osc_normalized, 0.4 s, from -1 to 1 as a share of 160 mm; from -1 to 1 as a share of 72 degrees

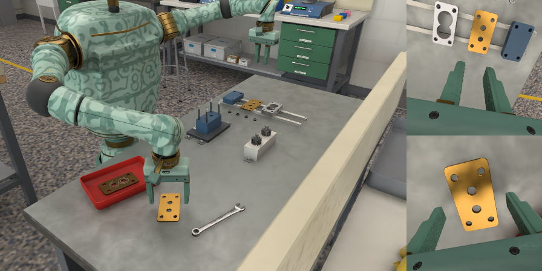R 584 -273 34, 0 0 -100, -77 -64 0, 82. L 449 412 211, 0 -1 -100, -100 -4 0, 26. Base. Camera 1075 -732 629, -54 67 -51, 78 63 0

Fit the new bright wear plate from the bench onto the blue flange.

[-0.002, -0.005, -0.121, 0.000, 0.000, 0.000, -0.49, 0.000, 0.000, 0.000, 0.000, 0.000, 0.000, 0.53, 0.000, 0.000, 0.000]
